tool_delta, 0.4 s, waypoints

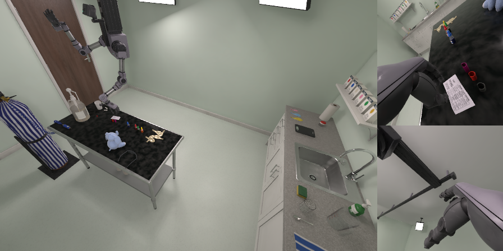R -1290 292 1808, 71 -2 -71, -19 -97 -17, 96, tips 15 -12 123, 26 105 124, 5 106 125, -16 106 122, -40 102 103. L -829 1187 1480, 0 100 0, -99 0 15, 30, tips 15 -24 124, 22 -69 125, 5 -69 125, -13 -69 122, -33 -70 110. Base. Camera 2150, 4 67 74, 100 -6 0

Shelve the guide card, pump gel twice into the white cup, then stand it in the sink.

R500500500t500500500i500500500r500500500 L513494549500500500500t500500500i500500500r500500500l500500500 B500500500
